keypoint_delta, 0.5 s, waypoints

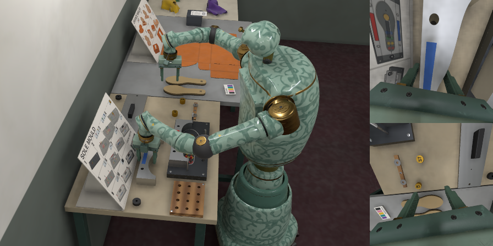R -37 1093 1783, 0 100 0, -100 0 -4, 65. L -123 1244 1343, 0 100 0, 98 0 -20, 59. Base. Camera 1262, 2 61 79, 100 -4 0

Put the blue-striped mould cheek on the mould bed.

R500500500 L501500499478501507520500498 B500500500
